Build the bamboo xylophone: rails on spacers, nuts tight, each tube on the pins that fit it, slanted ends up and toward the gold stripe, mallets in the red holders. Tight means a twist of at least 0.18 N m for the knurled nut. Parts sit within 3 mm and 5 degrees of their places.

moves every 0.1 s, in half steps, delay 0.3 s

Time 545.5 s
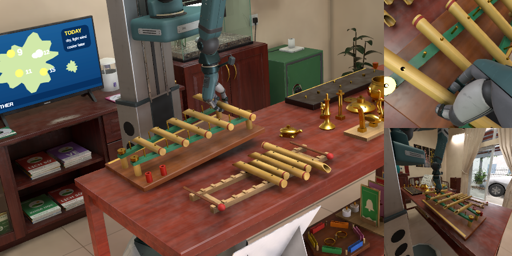C520 R514655716548580536436560452001t516537623i516562625m507545563e517510699

R504504504
R504506502
R504504502i502481493
R504504502
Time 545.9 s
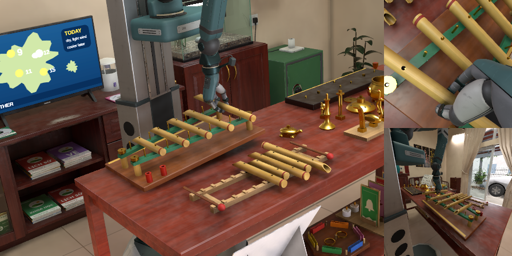C520 R515657717548580536436560452001t516537623i516562625m507545563e519512699

R502504504t501506498
R502504502
R502504502
R502504502
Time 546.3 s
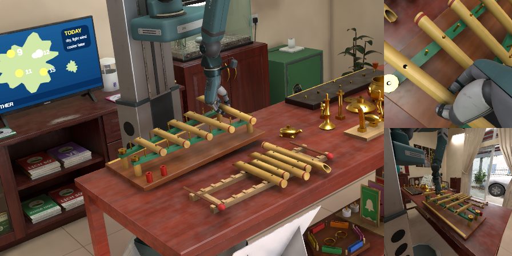C520 R516659717548580536436560452001t516537623i515562625m507545563e521514699

R502504502
R500504502
R500504502
R500502502t500506498
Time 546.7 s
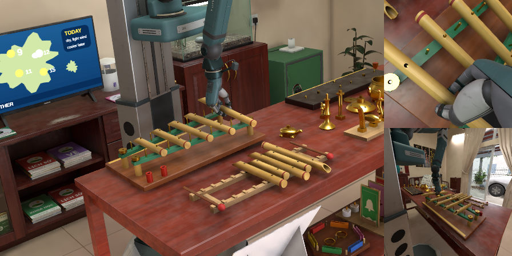C520 R517661718548580536436560452002t516537623i515562625m507545563e523517699

R500500502
hold
R498496500
R498494500i504480492
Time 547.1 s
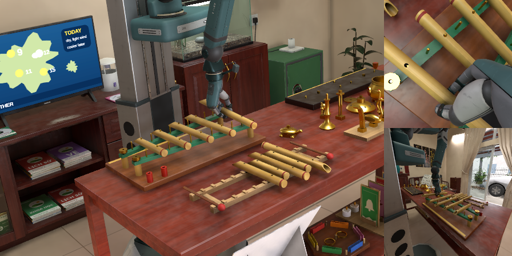C520 R517663718548580536436560452002t517536623i515562625m507545563e524519699

hold
Rt500506498
R498496500
R500498498t499505498
R500500498
R500504498t499506498
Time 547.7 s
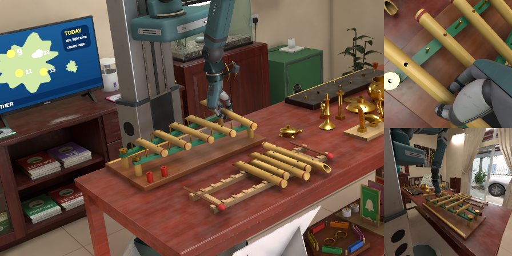C520 R517663719548580536436560452002t517536623i517561625m507545563e524519699

R500506498i502481492
R500508498t500508498i502481492
R500508500
R498508500t501509498
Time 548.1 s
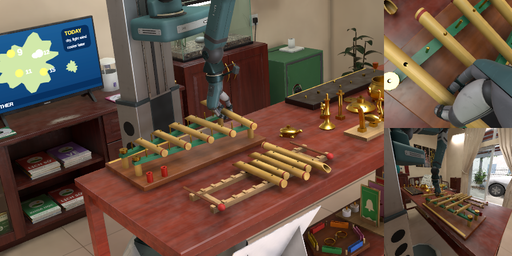C520 R517664719548580536436560452002t517535623i517558624m507545563e524520699

R498508500t501509498
R500508500t501510497
R500508500t501512496i502491496
R498494498
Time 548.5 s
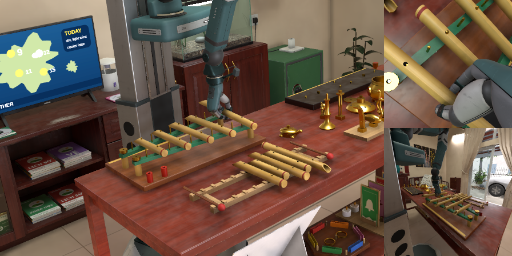C520 R517667718548580536436560452000t516535623i518549621m507545562e525523698

Ri501493497
R500496500t501512497i500492496
R500498500
Rt502512497
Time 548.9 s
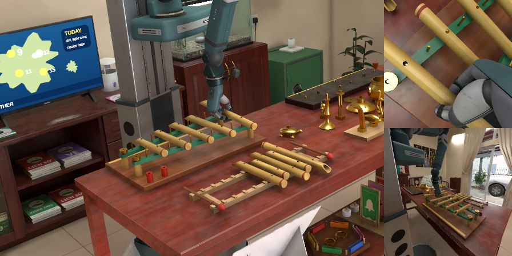C520 R517666718548580536436560452000t516535623i519547621m507545562e525522698

hold
R500500500
R502500500498500500500
R502502500
